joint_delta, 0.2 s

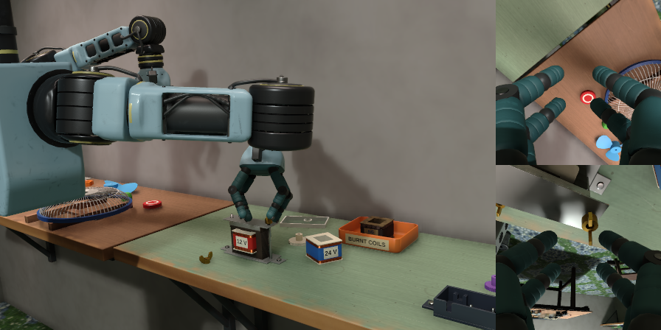R joints 80 61 -82 109 96 -114 116, 364 -296 102, -40 -18 -90, 41 -91 0, 38, tips 19 -27 131, 19 27 131, -19 27 131, -19 -27 131. L joints 105 30 -82 97 -75 103 -148, 440 80 256, 0 0 -100, -79 61 0, 26, tips 19 21 131, 19 -21 131, -19 -21 131, -19 21 131. Torso joints 640. Base. Camera -332 -894 367, 73 65 -18, 65 -75 -6

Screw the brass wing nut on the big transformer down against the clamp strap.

R559480424530547518556501t500499500i500501500m500501500r500500500 L500501501501501500501500t500500500i500500500m500500500r500500500 B500500500
